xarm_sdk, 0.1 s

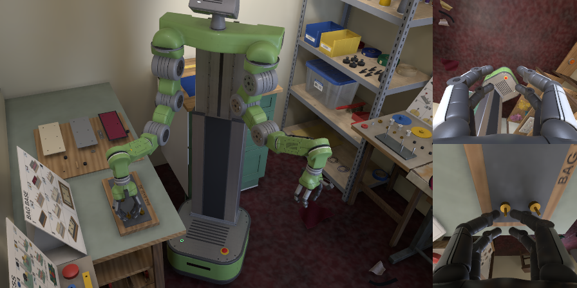R 559 -197 879, 18 16 -97, -65 76 0, 16, tips 18 -16 146, 18 16 146, -18 16 146, -18 -15 146. L 326 472 945, 0 0 -100, 85 -52 0, 40, tips 18 28 147, 18 -28 146, -18 -28 146, -18 28 146. Base. Camera 1493 362 2031, -78 -18 -60, -26 97 4
right.set_servo_cartesian([559.5, -197.0, 879.4, -180.0, 13.9, -139.5])
right.set_gripper_position(110)
right.move_thumb(18.4, -16.1, 146.4)
right.move_index(18.4, 16.3, 146.4)
right.move_middle(-18.4, 15.5, 146.4)
right.move_ring(-18.4, -15.3, 146.4)
left.set_servo_cartesian([325.7, 471.9, 944.5, 179.8, -0.1, 58.4])
left.set_gripper_position(266)
left.move_thumb(18.4, 27.6, 146.9)
left.move_index(18.4, -27.9, 146.1)
left.move_middle(-18.4, -27.9, 146.1)
left.move_ring(-18.4, 27.9, 146.1)
base.move(0.0, 0.0, 0.0)

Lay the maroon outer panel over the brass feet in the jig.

right.set_servo_cartesian([559.4, -197.3, 882.1, -180.0, 13.9, -139.5])
right.set_gripper_position(114)
right.move_thumb(18.4, -16.3, 146.4)
right.move_index(18.4, 16.1, 146.3)
right.move_middle(-18.4, 15.9, 146.3)
right.move_ring(-18.4, -15.7, 146.4)
left.set_servo_cartesian([325.6, 471.9, 944.6, 179.8, -0.1, 58.4])
left.set_gripper_position(268)
left.move_index(18.4, -28.2, 146.2)
left.move_middle(-18.4, -28.2, 146.2)
left.move_ring(-18.4, 28.3, 146.2)
